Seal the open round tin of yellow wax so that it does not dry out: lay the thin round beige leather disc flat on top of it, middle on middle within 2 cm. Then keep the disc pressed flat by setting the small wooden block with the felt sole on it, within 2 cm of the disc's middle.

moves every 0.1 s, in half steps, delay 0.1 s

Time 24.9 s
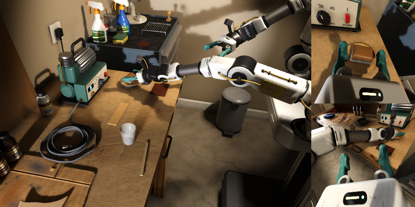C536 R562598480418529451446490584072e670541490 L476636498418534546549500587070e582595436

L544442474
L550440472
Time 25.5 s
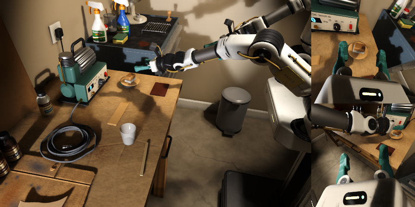C536 R562598480418529451446490584072e670541490 L491618490418534546549500587070e590569425

L516484490
hold
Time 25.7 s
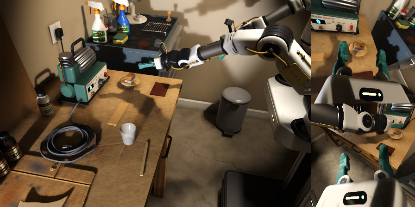C536 R563598480418529451446490584072e670541490 L494614488418534546549500587070e593563422

hold
hold
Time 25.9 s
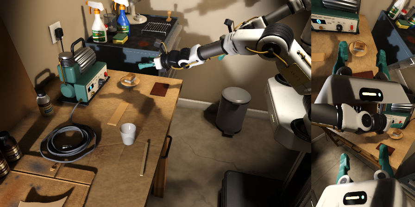C536 R562598480418529451446490584072e670541490 L494615488418534546549500587070e593563422

hold
hold
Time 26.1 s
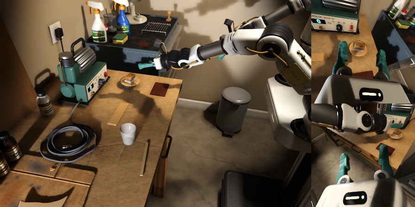C536 R562598480418529451446490584072e670541490 L494615488418534546549500587070e593563422

hold
L502498500
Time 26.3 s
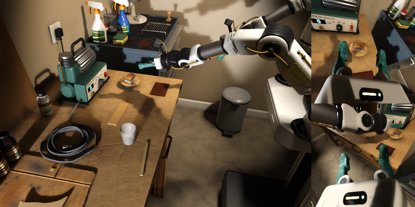C536 R562598480418529451446490584072e670541490 L494614488418534546549500587070e593563422

hold
hold
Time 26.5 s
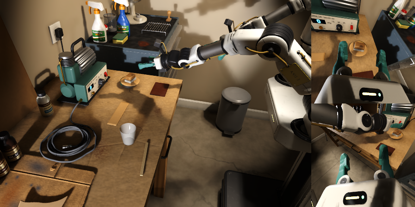C536 R562598480418529451446490584072e670541490 L494615488418534546549500587070e593563422

hold
hold
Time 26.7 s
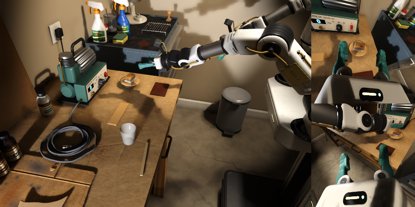C536 R562598480418529451446490584072e670541490 L494614488418534546549500587070e594563422

hold
hold
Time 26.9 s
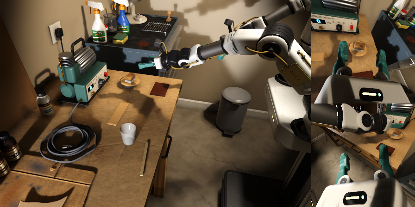C536 R562598480418529451446490584072e670541490 L494614488418534546549500587070e594563422

done
